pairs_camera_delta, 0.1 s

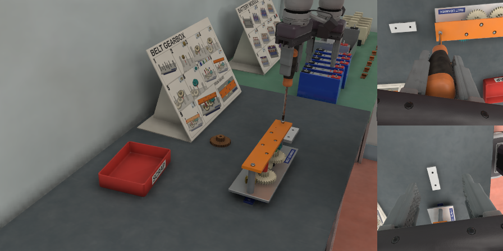R 393 -196 1359, -3 88 48, 89 24 -38, 62. L 263 -149 1188, -2 88 48, -67 35 -66, 32. Base. Camera 1541, 2 -88 -47

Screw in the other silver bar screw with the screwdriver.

R: position x=+0 y=+0 z=+0 | L: position x=+0 y=-1 z=+0 rotation rx=+0.4 ry=-24.7 rz=-13.2 grip=-10 | base forward=+0 left=+0 turn_left=+0.0
